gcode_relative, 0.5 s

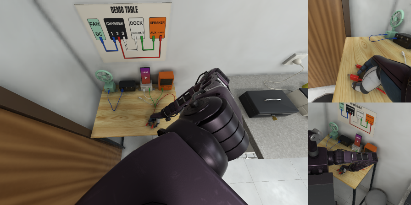R 265 -183 864, -26 56 -79, 93 38 -3, 13, tips 12 21 104, 12 58 105, 6 36 62, -8 33 55, -18 33 50. Base. Head -42 60. Camera 100 -48 1559, 37 -33 -87, -67 -74 0

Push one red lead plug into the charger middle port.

G91 G1 X-0.5 Y-1.1 Z-2.3 A0.0 B0.0 C0.0 S13.4
